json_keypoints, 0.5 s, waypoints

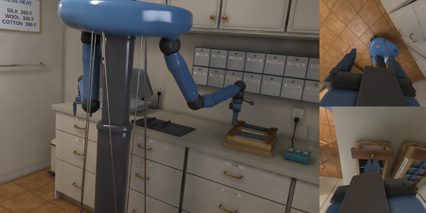R 353 -636 151, 0 0 -100, 100 -6 0, 3. L 300 343 92, 0 0 -100, 26 -97 0, 94. Base. Camera -1497 -399 591, 97 13 -21, 15 -99 9
{"right": {"points": [353.2, -636.3, 271.3, 341.7, -635.6, 151.3, 364.7, -636.9, 151.3]}, "left": {"points": [300.1, 342.8, 211.5, 314.8, 287.6, 91.6, 285.3, 397.7, 91.5]}, "base": [0.0, 0.0, 0.000]}

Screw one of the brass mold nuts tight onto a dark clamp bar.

{"right": {"points": [352.9, -636.3, 247.3, 343.0, -635.6, 127.3, 362.9, -636.8, 127.3]}, "left": {"points": [300.0, 342.8, 211.5, 314.7, 287.6, 91.6, 285.1, 397.7, 91.5]}}
